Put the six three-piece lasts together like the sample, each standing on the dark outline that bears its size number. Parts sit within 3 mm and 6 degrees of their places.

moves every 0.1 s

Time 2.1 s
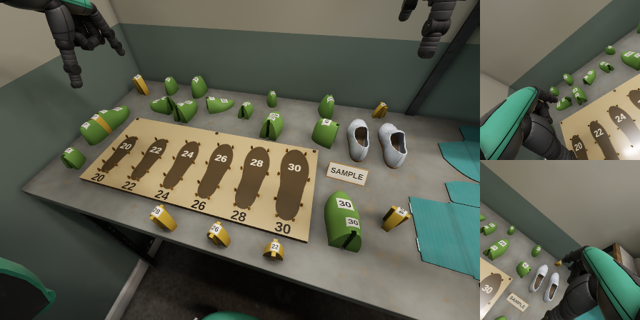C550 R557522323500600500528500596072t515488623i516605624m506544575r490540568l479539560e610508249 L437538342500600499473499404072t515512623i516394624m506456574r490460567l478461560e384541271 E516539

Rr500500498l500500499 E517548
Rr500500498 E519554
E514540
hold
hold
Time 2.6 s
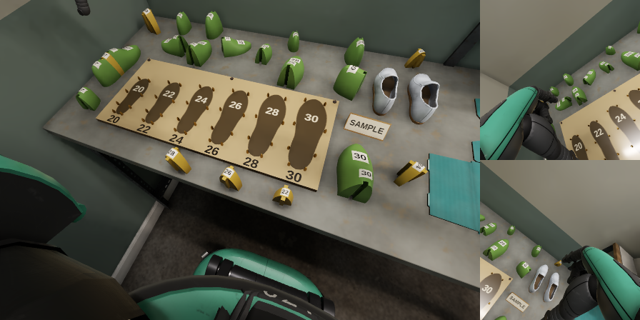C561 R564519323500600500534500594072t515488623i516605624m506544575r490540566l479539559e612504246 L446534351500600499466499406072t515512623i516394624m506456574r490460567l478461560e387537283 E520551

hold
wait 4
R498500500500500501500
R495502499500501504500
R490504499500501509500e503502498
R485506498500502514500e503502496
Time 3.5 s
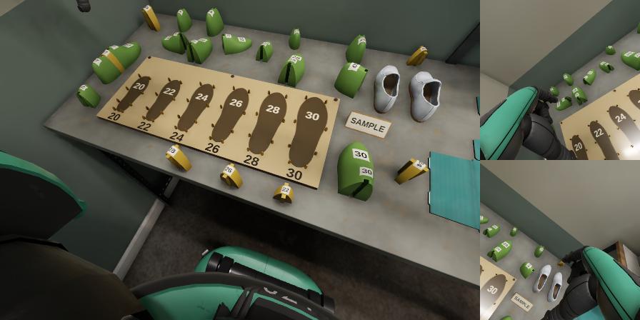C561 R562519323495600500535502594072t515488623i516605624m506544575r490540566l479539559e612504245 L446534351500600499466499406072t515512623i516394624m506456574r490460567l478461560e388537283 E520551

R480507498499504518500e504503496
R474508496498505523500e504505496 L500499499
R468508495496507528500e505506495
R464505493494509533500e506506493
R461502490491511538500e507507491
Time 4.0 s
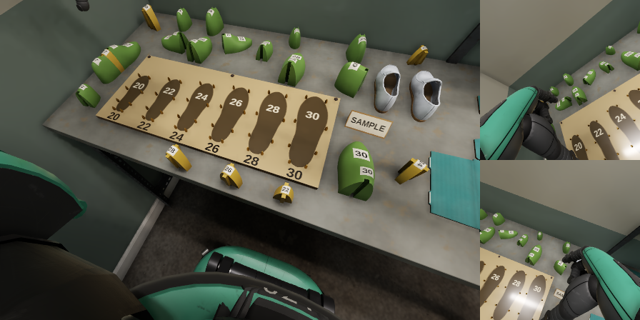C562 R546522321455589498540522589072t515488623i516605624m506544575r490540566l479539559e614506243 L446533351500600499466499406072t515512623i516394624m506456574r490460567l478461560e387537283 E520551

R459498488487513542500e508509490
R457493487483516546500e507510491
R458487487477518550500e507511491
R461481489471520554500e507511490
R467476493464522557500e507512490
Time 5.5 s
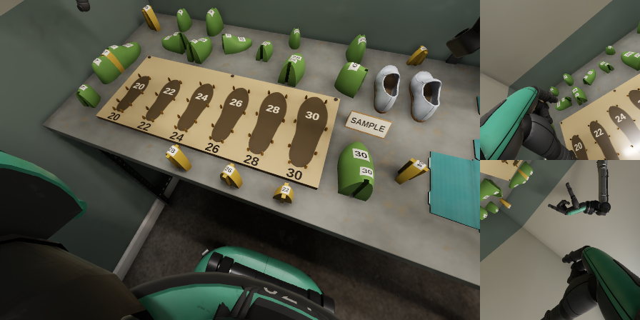C562 R542511345503498600401488502072t515488623i516606624m506544575r490540566l479539559e621519234 L446534351500600499466499406072t515512623i516394624m506456574r490460567l478461560e387537283 E520551

R547547519456533548500
R543550510459533544500
R538550500462533540500
R531549491465532536500e499501503
R524546484467530532500e498499504
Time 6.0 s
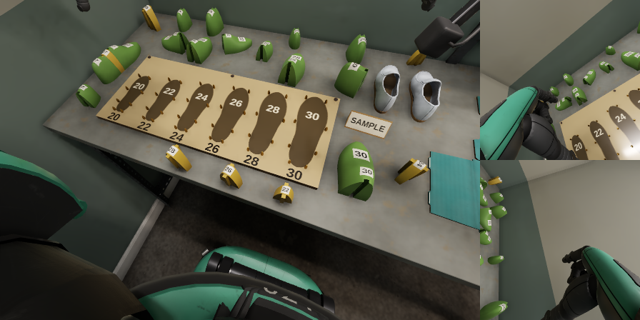C562 R563538347524572565449452572072t515488623i516606624m506544575r490540566l479539559e620521235 L446534351500600499466499406072t515512623i516394624m506456574r490460567l478461560e387537283 E520551

R518543480469528527500e498499504
R514537477472526522500e498500504
R510531475475524518500
R507526476478520514500
R504520478481516511500
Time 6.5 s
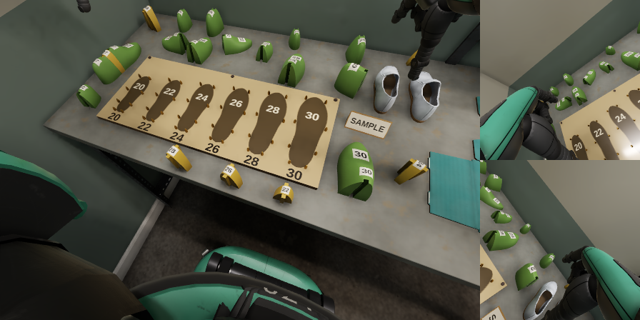C561 R569557334508598518501482598072t515488623i516606624m506544575r490540566l479539559e620522236 L446534351500600499466499406072t515512623i516394624m506456574r490460567l478461560e387537283 E520551

R502515482485513508500
R501510486489510506500
R501506491493506503500
R500502495496503501500
hold
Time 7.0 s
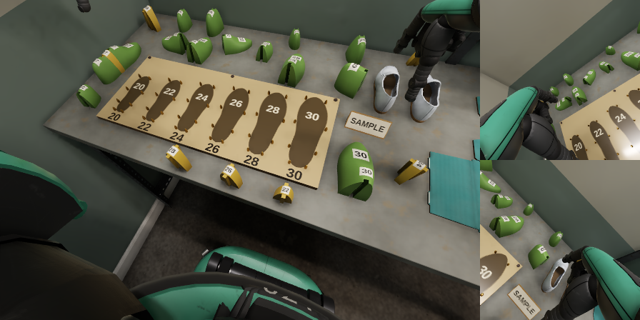C561 R570563327500600500517500599072t515488623i516606624m506544575r490540566l479539559e620522237 L446534351500600499466499406072t515512623i516394624m506456574r490460567l478461560e387537283 E520551

R500499500500500500500
hold
hold
R500501500 L500500500
Re499496500 L500501500
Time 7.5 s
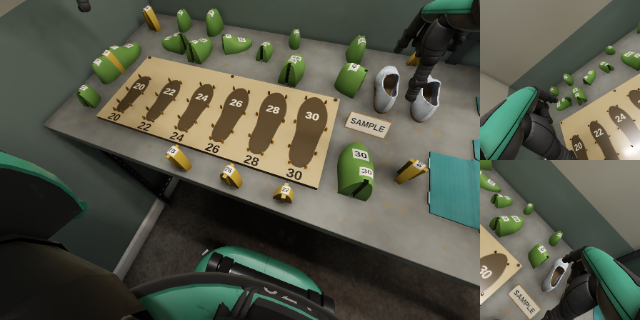C561 R570563327500600500517500599072t515488623i516606624m506544575r490540566l479539559e620522237 L446534351500600499466499406072t515512623i516394624m506456574r490460567l478461560e387537283 E520551

Re499492499 Le500498497
Re498489497 L500500500e500496495
R499501499e497488497 Le500494493
Re496485496 Le501492491
Re496484496 Le501492490
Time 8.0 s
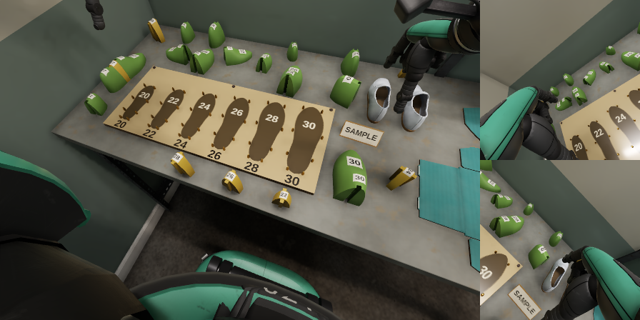C560 R571570330500600500517500598072t515488623i516606624m506544575r490540566l479539559e619524238 L447541354500600499466499406072t515512623i516394624m506456574r490460567l478461560e389542284 E520551

R501500500e496485496 Le500491491
Re497488497 L500501500e500492492
R500499500e498491498 L500500500e500493494
Re498493499 Le500495496
hold
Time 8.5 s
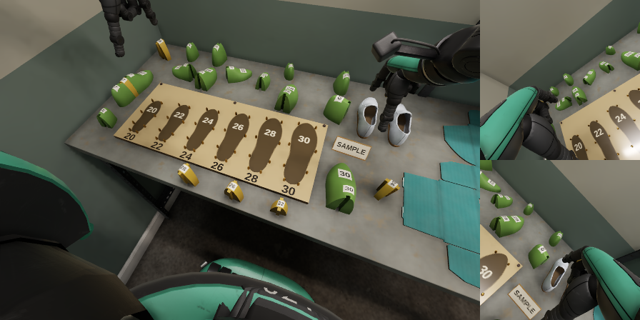C558 R572579333500600500517500598072t515488623i516606624m506544575r490540566l479539559e619527240 L448551357500600499466499406072t515512623i516394624m506456574r490460567l478461560e390547284 E520551

R500500500
hold
hold
hold
hold
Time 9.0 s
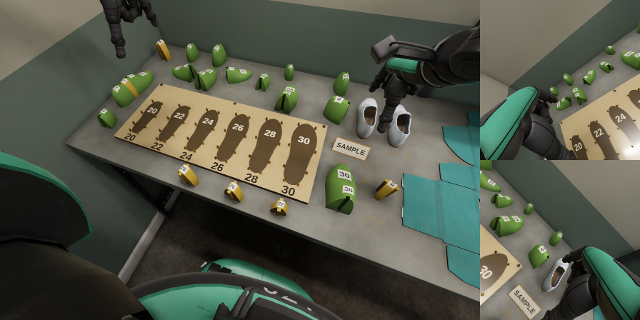C558 R572580333500600500517500598072t515488623i516606624m506544575r490540566l479539559e619527240 L448551357500600499466499406072t515512623i516394624m506456574r490460567l478461560e390548284 E520551

B503503500
B510509498
B519517496
B528525495
B533530495
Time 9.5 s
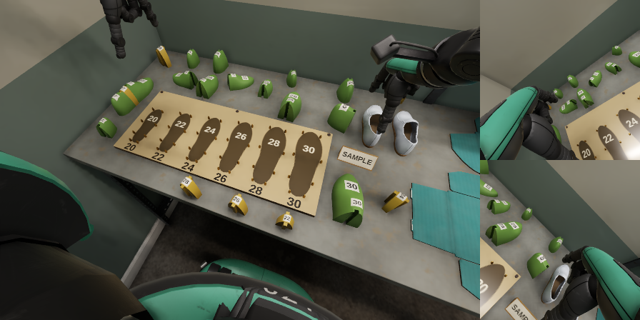C558 R572579333500600500517500598072t515488623i516606624m506544575r490540566l479539559e620528239 L448551357500600500466500406072t515512623i516394624m506456574r490460567l478461560e390548282 E520551

B535532494
B533530494
B528526495
B520518496
hold
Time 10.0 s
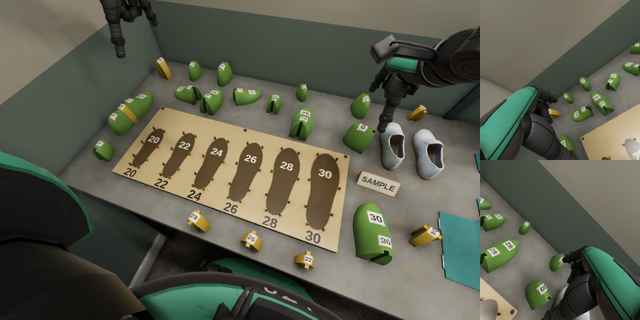C558 R572580333500600500517500598072t515488623i516606624m506544575r490540566l479539559e620527239 L448551357500600499466499406072t515512623i516394624m506456574r490460567l478461560e391547282 E520551

hold
hold
hold
hold
hold
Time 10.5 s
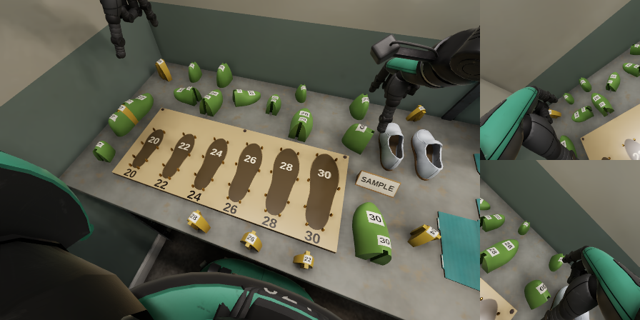C558 R572579333500600500517500598072t515488623i516606624m506544575r490540566l479539559e619527241 L448551357500600500466500406072t515512623i516394624m506456574r490460567l478461560e390548284 E520551

hold
hold
hold
hold
hold
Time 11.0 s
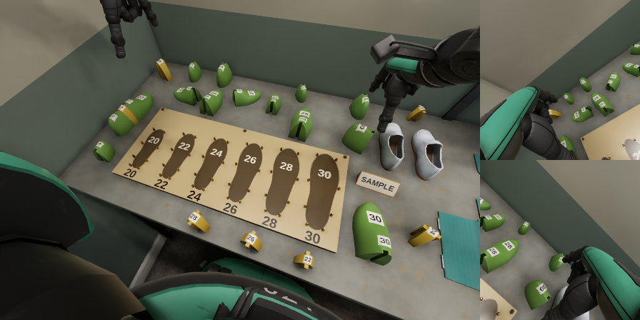C558 R572579333500600500517500598072t515488623i516606624m506544575r490540566l479539559e619527240 L448551357500600499466500406072t515512623i516394624m506456574r490460567l478461560e390548284 E520551

L502509507500501500500t500495501i500504501
L504518513500503500500t500490501i500510501
L506528519500505500500t500489501i500511501
L507533523500506500500t500487500i500513500
L508540527500507500500t500488500i500512500
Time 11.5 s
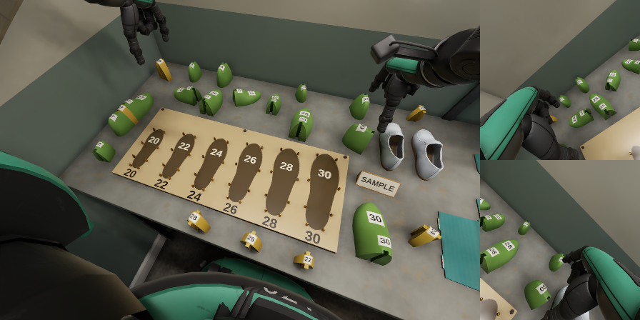C558 R572579333500600500517500598072t515488623i516606624m506544575r490540566l479539559e619527240 L451563365500600499459499409050t515498624i516410625m506456574r490460567l478461560e392550285 E520551

L509543530501508500500t500495501i500506501r500500499
L510545531501509500500t501481499i501519499m500500498r500500498l501499498
L510544531501508500500t500497500i500503500m500501500r500499500l501500500
L509542527501507500500t500485498i500514498m500500499r500499499l500500498
L507538522501506500500t499506500i499493500m500500501r500500501l500500501
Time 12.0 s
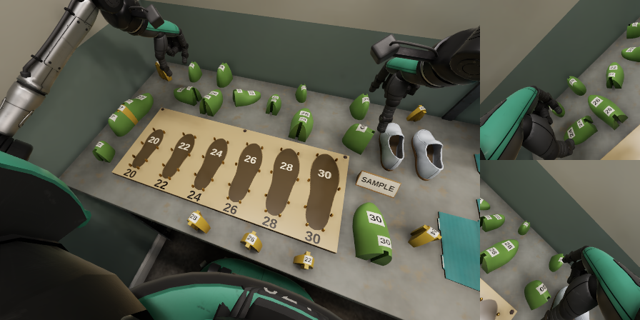C558 R572579333500600500517500598072t515488623i516606624m506544575r490540566l479539559e619527240 L455584380500600499447499415027t516483624i516425625m506457573r490460565l479461559e401559290 E520551

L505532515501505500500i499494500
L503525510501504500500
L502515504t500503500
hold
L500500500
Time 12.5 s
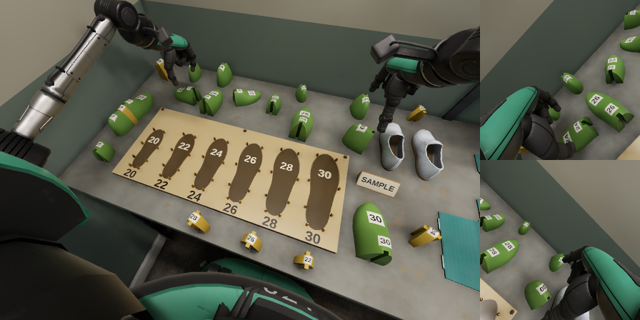C558 R572579333500600500517500598072t515488623i516606624m506544575r490540566l479539559e619527240 L456593383500600499443499418038t515490624i515417625m506456574r490460566l479461560e405562292 E520551

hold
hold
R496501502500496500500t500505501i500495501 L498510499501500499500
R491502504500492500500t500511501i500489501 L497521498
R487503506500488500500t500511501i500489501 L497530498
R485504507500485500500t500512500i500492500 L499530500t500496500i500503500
